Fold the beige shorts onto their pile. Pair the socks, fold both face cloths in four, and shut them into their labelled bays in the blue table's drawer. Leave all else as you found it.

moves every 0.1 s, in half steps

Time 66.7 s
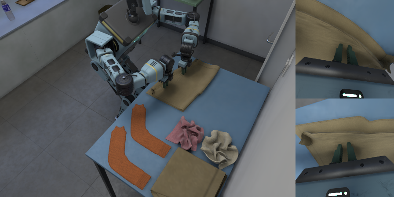C551 R520786510500600500557500582015e459729462 L552787542501600500558499582015e571730616

R478496514 L482498517
R471498518 L478500523
R467500523 L476500527
R467500523 L476500527
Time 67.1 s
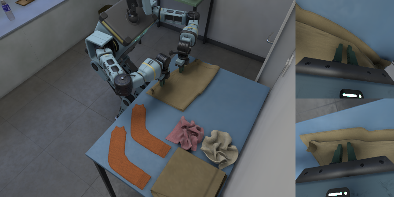C551 R514786513501600500557500582015e457729461 L548787546501600500558499582015e572730619

R468500517 L478500523
R473500510 L484500518
R478500501 L492500511
R483500493 L506500511
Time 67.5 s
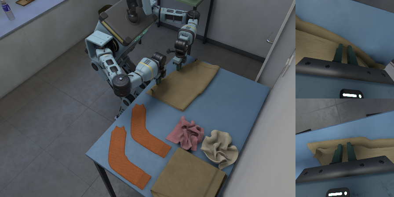C551 R508786516501600500557500582015e455729460 L545787550501600500558499582015e572731622

R486500487 L518500513
R487500484 L531500520
R486500483 L539500522e507494537
R487500480 L546500525e506492536
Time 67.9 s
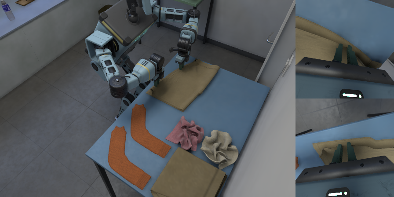C551 R505786513500600500557500582015e450729458 L549787553501600500558499582015e574730627

R488500482 L546500525
R488500482 L543502525
R490500482 L539500522
R491500484 L538500520
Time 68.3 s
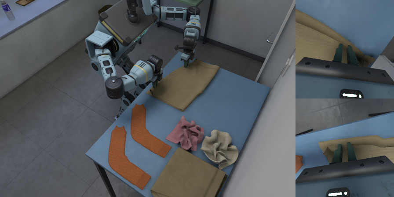C551 R502786508500600500557500582015e445729457 L560787559500600500558500582015e574730635

R491500487 L539498518
R492500486 L541500517
R492500486e484494495 L539500518
R491500484e485492497 L537500518
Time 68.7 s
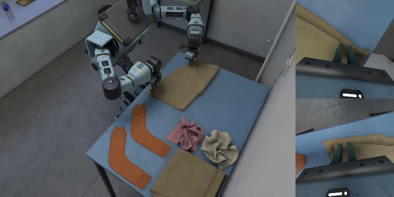C551 R501786506500600500557500582015e442729456 L567787562500600500558500582015e575730640

R490500485 L535498518
R487500484 L533498519
R485500481 L530500522
R482500480 L526500527
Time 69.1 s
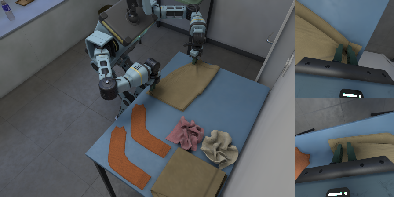C551 R498786502500600500557500582015e437728455 L575787567500600500558500582015e575730644

R480500479 L522500529
R480500479 L520500528e498492526
R478500480 L515500528
R473500483 L507498535
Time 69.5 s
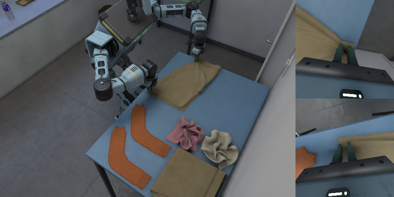C551 R493786497500600500557500582015e430729453 L579787573500600500558500582015e574729650

R470500487 L500500538
R470500491 L494500540
R472500495 L492500536
R480498497503500501500 L494498526
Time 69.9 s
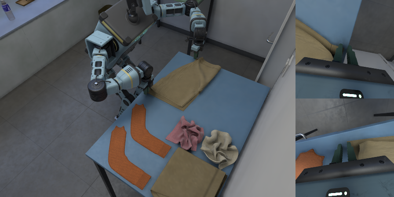C551 R487786495500600499557500582015e423729453 L579787581501600500558500582015e573729658

R492492498 L496492514
R502474495 L495472503
R506454490 L493452495
R509440488 L491438491
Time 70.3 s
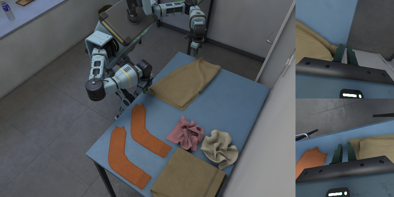C551 R486780494500600501557499582015e421727453 L578781582500600500558500582015e573727659

R511438487498500501500e505468502 L488432491e502468487
R511444487 L489440492e501466488
R509456491 L490454494e501476488
R504476495 L494474497
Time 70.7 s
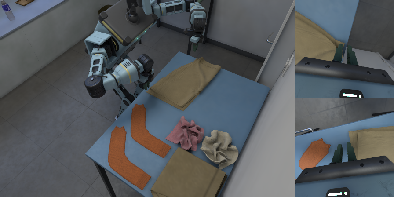C551 R488768492500600500557500582015e422721453 L575768581501600500558499582015e573721657

hold
hold
hold
hold
R513502511
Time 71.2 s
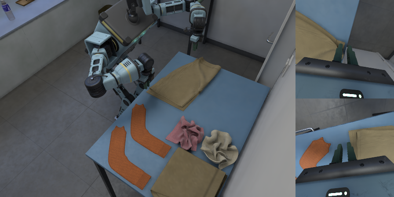C551 R488767492500600500557500582015e422721453 L575767581500600500558499582015e573721657

R527506524
R540510535
R545514541
R546518543
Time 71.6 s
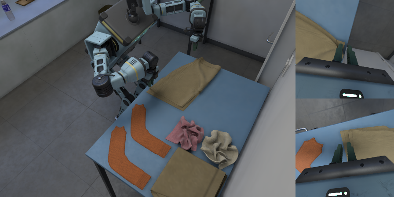C551 R496769498500600500557500582015e434721454 L575767581501600500558499582015e573721657

R543522542
R535526536e553502514
R528528526
R519536519
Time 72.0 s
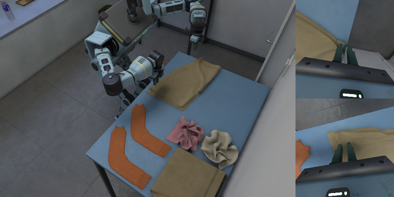C551 R503774505500600500557500582015e445722457 L575767581501600500558499582015e573721657

R512546514
R508550511
R507546508
R505530504
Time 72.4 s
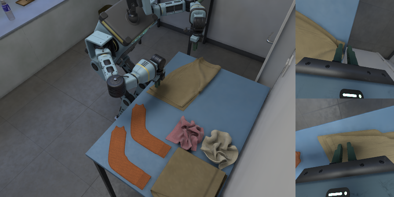C551 R506785508500600500557500582015e449727458 L575767581500600500558499582015e573721657

R499514498
R493504492
R488500486
R485500481
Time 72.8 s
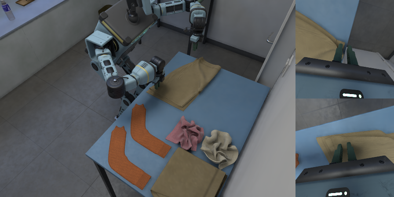C551 R505786507500600500557500582015e447729457 L575767581500600500558499582015e573721657

R484500479
R486500478
R489498479
R490490482
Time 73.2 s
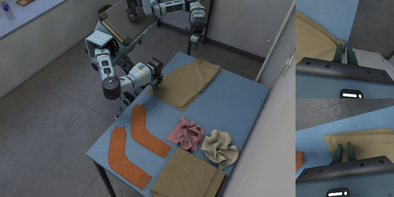C551 R502786503500600500557500582015e442729456 L575767581500600500558499582015e573721657

R494478485
R498458488e490474499
R500444491e493466499
R501446493
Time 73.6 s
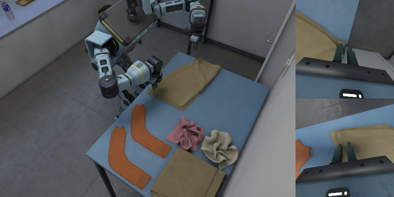C551 R502778500500600500557500582015e439724455 L575767581501600500558499582015e573721657

R502458495
R503476496
hold
R500500500
hold
L502500499
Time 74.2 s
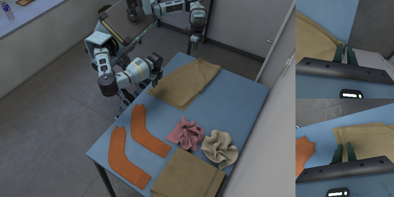C551 R502772499500600500557500582015e439721455 L575767581500600500558499582015e573721657

L513500491
L524500480
R500500500 L535502472
L543504465
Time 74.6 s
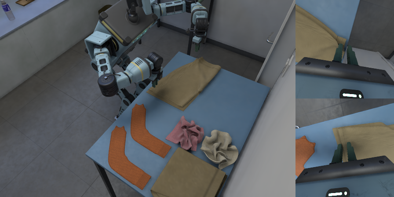C551 R502772499500600500557500582015e439721455 L580767577500600500558499582015e573721653

L546508464
L548510463
L547512465
L544516467
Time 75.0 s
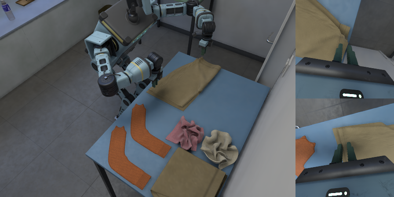C551 R502772499500600500557500582015e439721455 L590769569500600501558500582015e574722644

L540528469
L535538472
L524544480e500512479
L513544491
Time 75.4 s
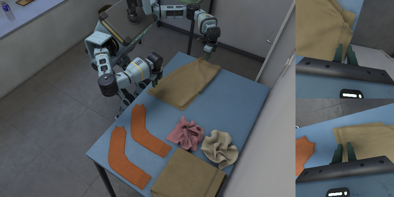C551 R502772499500600500557500582015e439722455 L597777563500600501558499582015e575725637

L498544501
L487542509
L481530515
L479516516
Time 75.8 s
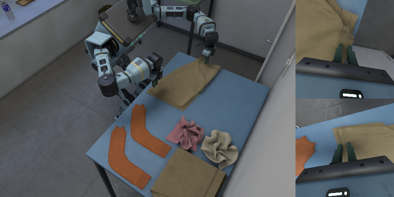C551 R502772499500600500557500582015e439722455 L595785565500600500558499582015e575729639

L478506514
L479502516
L477502517
L476502518
